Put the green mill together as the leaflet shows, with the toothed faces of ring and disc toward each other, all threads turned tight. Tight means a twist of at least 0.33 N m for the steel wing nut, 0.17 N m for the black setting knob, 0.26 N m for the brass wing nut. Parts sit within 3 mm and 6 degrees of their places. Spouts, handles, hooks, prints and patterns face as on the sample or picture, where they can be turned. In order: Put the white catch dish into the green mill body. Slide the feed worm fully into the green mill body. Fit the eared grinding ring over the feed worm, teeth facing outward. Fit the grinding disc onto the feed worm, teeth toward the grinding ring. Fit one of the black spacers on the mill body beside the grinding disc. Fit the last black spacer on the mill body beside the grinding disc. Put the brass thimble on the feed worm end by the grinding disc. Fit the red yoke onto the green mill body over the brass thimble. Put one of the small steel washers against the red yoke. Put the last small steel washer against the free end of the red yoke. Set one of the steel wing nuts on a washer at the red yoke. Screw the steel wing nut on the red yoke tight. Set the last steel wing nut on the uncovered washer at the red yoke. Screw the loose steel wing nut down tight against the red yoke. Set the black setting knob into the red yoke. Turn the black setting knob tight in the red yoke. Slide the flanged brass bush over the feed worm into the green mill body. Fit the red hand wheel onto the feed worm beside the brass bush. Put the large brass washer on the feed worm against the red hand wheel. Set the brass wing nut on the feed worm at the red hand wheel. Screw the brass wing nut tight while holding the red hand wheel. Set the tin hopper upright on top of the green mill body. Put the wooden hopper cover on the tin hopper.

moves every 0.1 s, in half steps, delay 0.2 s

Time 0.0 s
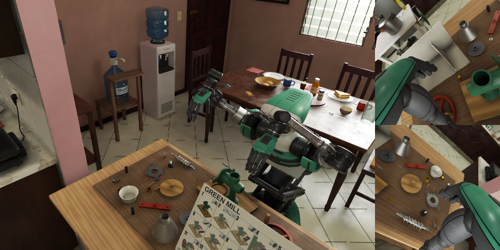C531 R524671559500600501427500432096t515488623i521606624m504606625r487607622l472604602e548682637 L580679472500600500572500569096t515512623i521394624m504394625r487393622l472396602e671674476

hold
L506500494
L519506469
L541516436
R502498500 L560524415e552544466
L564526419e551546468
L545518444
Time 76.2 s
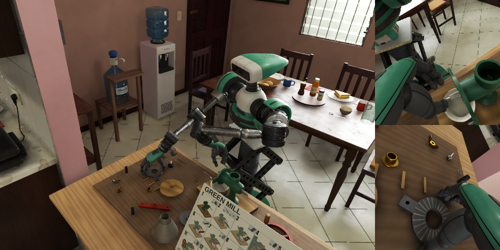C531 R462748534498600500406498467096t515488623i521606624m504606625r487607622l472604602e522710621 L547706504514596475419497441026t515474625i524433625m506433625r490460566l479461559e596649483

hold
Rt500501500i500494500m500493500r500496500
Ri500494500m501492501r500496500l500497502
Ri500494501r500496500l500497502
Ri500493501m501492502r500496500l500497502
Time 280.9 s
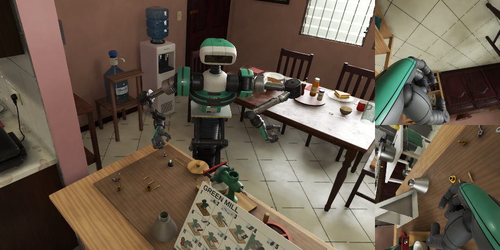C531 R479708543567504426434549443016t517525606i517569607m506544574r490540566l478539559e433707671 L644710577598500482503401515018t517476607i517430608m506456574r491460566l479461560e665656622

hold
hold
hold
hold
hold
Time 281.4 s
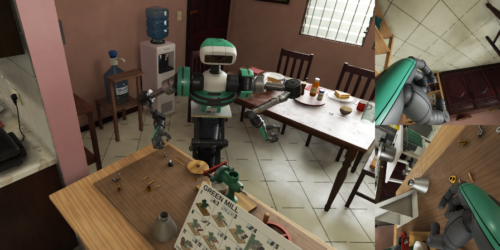C531 R479708543567504426434549443016t517525606i517569607m506544574r490540566l478539559e433707671 L644710577598500482503401515018t517476607i517430608m506456574r491460566l479461560e665656622

hold
hold
hold
hold
R490502498504502506500
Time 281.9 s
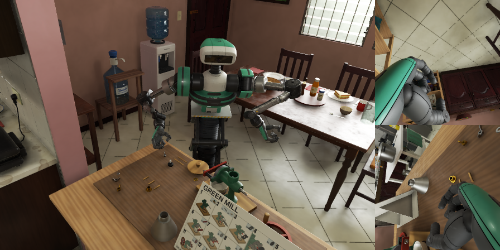C531 R479708543567504426434549443016t517525606i517569607m506544574r490540566l478539559e433707671 L644710577598500482503401515018t517476607i517430608m506456574r491460566l479461560e665656622

R480506497509504512500
R468512496513506519500
R460518494517506523500
R454520494519506527500e473450481
R452520492521506529500e473446477
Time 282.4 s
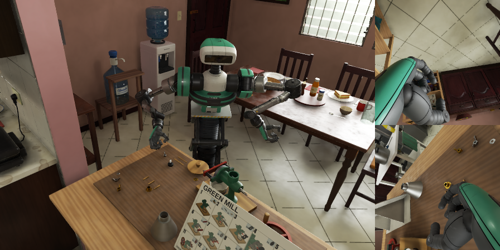C531 R471712542562521424425545451016t517525606i517569607m506544574r490540566l478539559e430701669 L644710577598500482503401515018t517476607i517430608m506456574r491460566l479461560e665656622

R452520492521506529500e477444473
R451520490523506529500
R451520490523504529500
R451520490525504529500
R452520492525502527500e490446464
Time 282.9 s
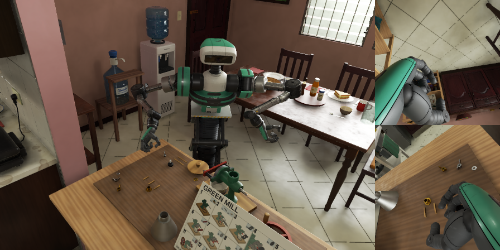C531 R460718540551547428414534461016t517525606i517569607m506544574r490540566l478539559e424687662 L644710577598500482503401515018t517476607i517430608m506456574r491460566l479461560e665656622

R448518492527502527500e499478468
R448518492527502525500e507518472
R449518490527502525500e511538471
R453522490529500525500
R455522490529500523500
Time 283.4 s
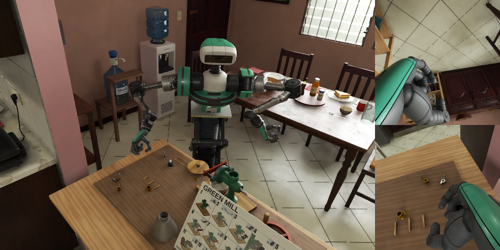C531 R445725537534575444407519470016t517525606i517569607m506544574r490540566l478539559e424684654 L644710577598500482503401515018t517476607i517430608m506456574r491460566l479461560e665656622

R455520490531500523500
R453520490531500521500
R453520488531500521500
R453524488531500521500
R453524488531500519500
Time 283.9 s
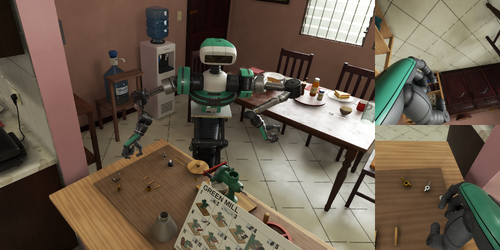C531 R434731536520592465404510473016t517525606i517569607m506544574r490540566l478539559e429693643 L644710577598500482503401515018t517476607i517430608m506456574r491460566l479461560e665656622

R451524488531502517500
R453522488531502517500
R457522488531502517500
R466518492525502513500
R476512495516502509500
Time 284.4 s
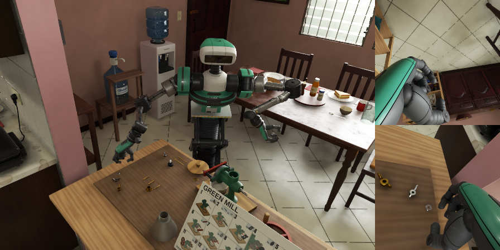C531 R420738533503600495403502475016t517525606i517569607m506544574r490540566l478539559e437696629 L644710577598500482503401515018t517476607i517430608m506456574r491460566l479461560e665656622

R486506499508500506500
hold
R500500500
hold
hold
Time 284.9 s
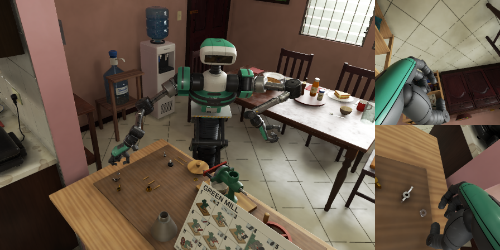C531 R417739533500600500403500475016t517525606i517569607m506544574r490540566l478539559e439696625 L644710577598500482503401515018t517476607i517430608m506456574r491460566l479461560e665656622

hold
hold
hold
hold
hold
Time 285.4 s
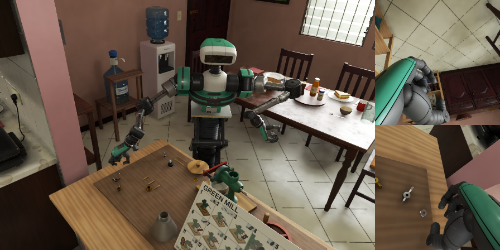C531 R418739533500600500403500475016t517525606i517569607m506544574r490540566l478539559e439696625 L644710577598500482503401515018t517476607i517430608m506456574r491460566l479461560e665656622

hold
hold
R494514496500502500500
R488530491
R483548485500504500500
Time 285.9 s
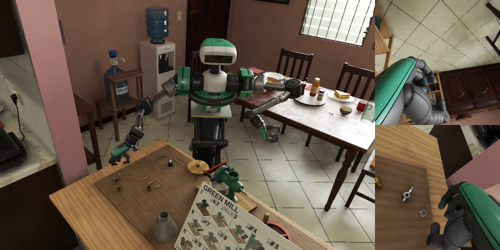C531 R417741532500600500403500476016t517525606i517569607m506544574r490540566l478539559e440697625 L644710577598500482503401515018t517476607i517430608m506456574r491460566l479461560e665656622

R483554485
R490548490
R494534496
R498518500
hold
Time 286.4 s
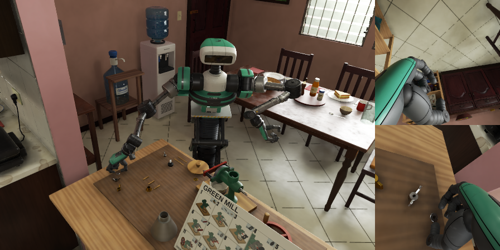C531 R414753529500600500403500477016t517525606i517569607m506544574r490540566l478539559e444699621 L644710577598500482503401515018t517476607i517430608m506456574r491460566l479461560e665656622

hold
hold
hold
hold
hold
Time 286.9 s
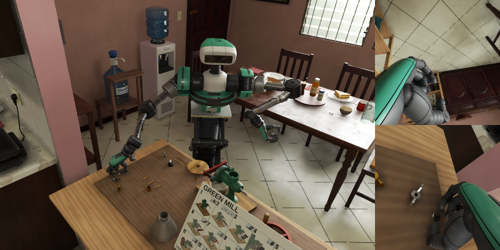C531 R414753529500600500403500477016t517525606i517569607m506544574r490540566l478539559e444700621 L644710577598500482503401515018t517476607i517430608m506456574r491460566l479461560e665656622

hold
hold
hold
hold
R498500500
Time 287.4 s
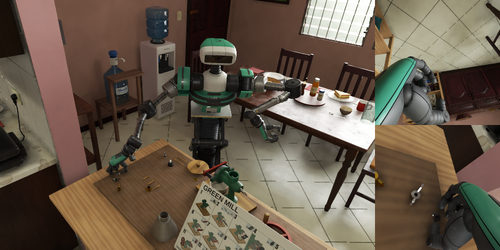C531 R414753529500600500403500477016t517525606i517569607m506544574r490540566l478539559e444700622 L644710577598500482503401515018t517476607i517430608m506456574r491460566l479461560e665656622

R498502500
R500502500
hold
hold
hold
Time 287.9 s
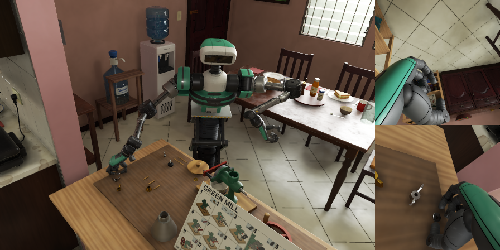C531 R414753529500600500403500477016t517525606i517569607m506544574r490540566l478539559e444700621 L644710577598500482503401515018t517476607i517430608m506456574r491460566l479461560e665656622

hold
hold
R500502500
hold
hold
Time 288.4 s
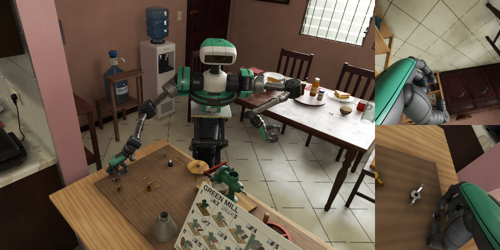C531 R414753529500600500403500478016t517525606i517569607m506544574r490540566l478539559e444700621 L644710577598500482503401515018t517476607i517430608m506456574r491460566l479461560e665656622

R500502500
hold
Ri499500501
R500502500500502500500
hold
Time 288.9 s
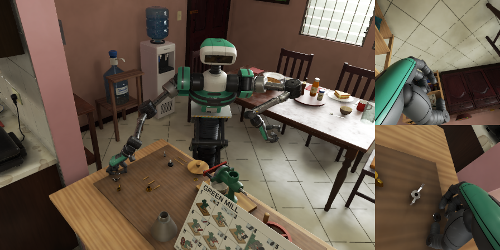C531 R414753529500600500403500478016t517525606i517569607m506544574r490540566l478539559e444700621 L644710577598500482503401515018t517476607i517430608m506456574r491460566l479461560e665656622

R500502502500500500500
hold
Ri499500501
hold
hold
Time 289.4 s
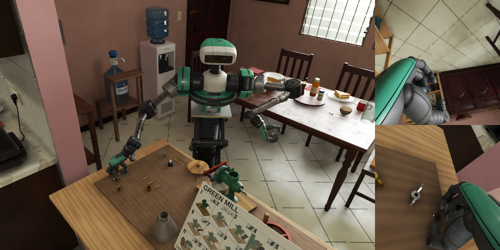C531 R414753529500600500402500478016t517525606i517569607m506544574r490540566l478539559e444700621 L644710577598500482503401515018t517476607i517430608m506456574r491460566l479461560e665656622

hold
Ri499500501
Ri500499501
Rt501505500i501495500
hold
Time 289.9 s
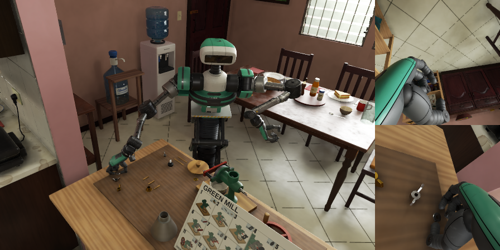C531 R414753529500600500402500478016t517526606i517568608m506544574r490540566l478539559e444700621 L644710577598500482503401515018t517476607i517430608m506456574r491460566l479461560e665656622

Ri501495500
R502502500i500495500
hold
Rt500501500i500495500
Rt500502500i501495500
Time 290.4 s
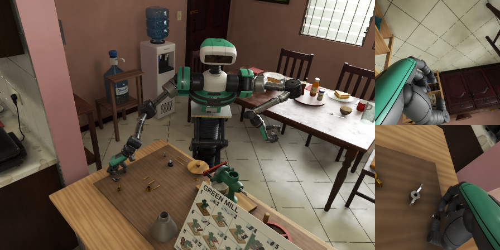C531 R414753529500600500402500478008t518531606i518563607m506543574r490540566l478539559e444700621 L644710577598500482503401515018t517476607i517430608m506456574r491460566l479461560e665656622

Rt500503500
Rt500503500i501495500
Rt500500499i500499500
Rt500502498i500497498m500500498r500501498l501501499
Rt500503498i500497498m500500497r500500497l501501497
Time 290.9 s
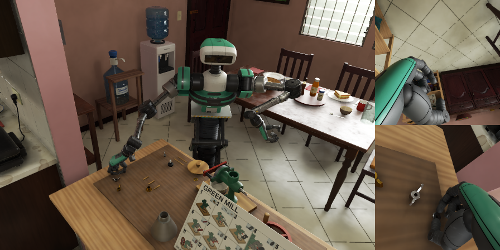C531 R414753529500600500402500478005t517532606i519560608m506543574r490540566l478539559e444700621 L644710577598500482503401515018t517476607i517430608m506456574r491460566l479461560e665656622

Rt501504499i501496499m500500497
Ri501496499m500500497r500500497l501500497
Rm500500497r500500497
Rm500500497l500500498
Rm500500497r500500497l500500498
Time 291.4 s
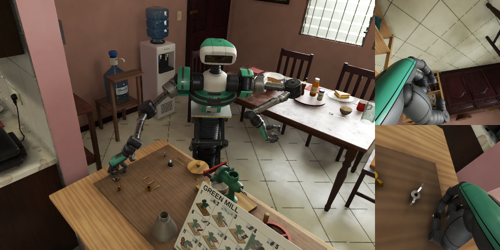C531 R414753529500600500402500478004t518533606i519560608m506544570r490540562l479539555e444700621 L644710577598500482503401515018t517476607i517430608m506456574r491460566l479461560e665656622

hold
Rm500500497r500501498l500501498
hold
R500500500
R500494500m500501499r500501499l500501500
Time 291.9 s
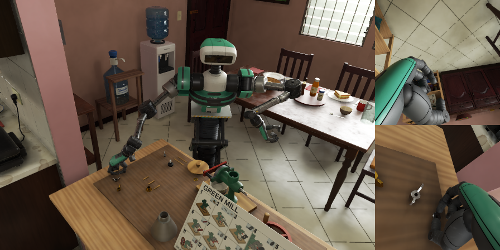C531 R414753529500600500402500478004t518533606i519560608m506544565r490541559l479540552e444700621 L644710577598500482503401515018t517476607i517430608m506456574r491460566l479461560e665656622

R500484500
R500476500
R500474500
R500470500
R500466500e490484500
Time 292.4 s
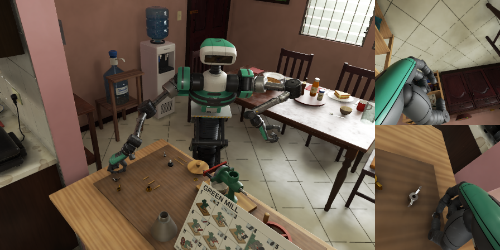C531 R414749529500600500402500478005t518533607i519559608m506545564r490542558l478541552e444699622 L644710577598500482503401515018t517476607i517430608m506456574r491460566l479461560e665656622

R500460500
R500460500
R500474500
hold
hold
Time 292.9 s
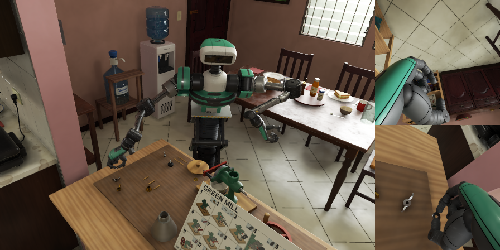C531 R414741529500600500402500478005t518533607i519559608m506545564r490542558l478541552e442696622 L644710577598500482503401515018t517476607i517430608m506456574r491460566l479461560e665656622

hold
hold
hold
hold
hold
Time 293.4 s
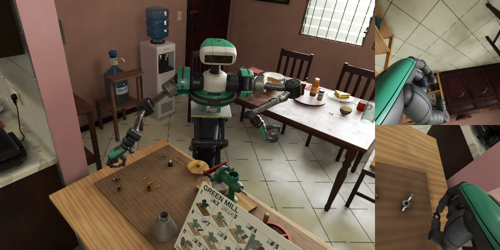C531 R414741529500600500402500478005t518533607i519559608m506545564r490542558l478541552e442696622 L644710577598500482503401515018t517476607i517430608m506456574r491460566l479461560e665656622

hold
hold
hold
hold
hold
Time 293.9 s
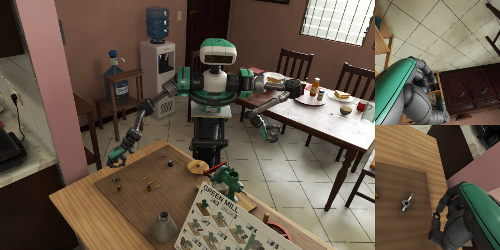C531 R414741529500600500402500478005t518533607i519559608m506545564r490542558l478541552e442696622 L644710577598500482503401515018t517476607i517430608m506456574r491460566l479461560e665656622

R504498500
R526494501494500494500
R552490500486500491500
R576488502477500485500
R592486502473498481500
